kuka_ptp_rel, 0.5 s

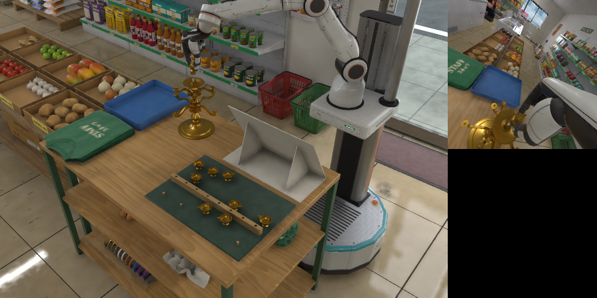R joints 40 28 72 -58 78 53, 520 -529 1170, 1 1 -100, -24 -97 -1, 14, tips 22 41 177, 22 89 178, 9 64 89, -14 60 80, -31 60 72. Torso joints 585. Base. Camera 1700 793 2041, -57 -55 -61, -69 73 -1

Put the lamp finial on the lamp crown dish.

PTP_REL {A1 0.25, A2 -0.14, A3 1.48, A4 0.54, A5 -2.13, A6 1.09}
GRIP(0.0)
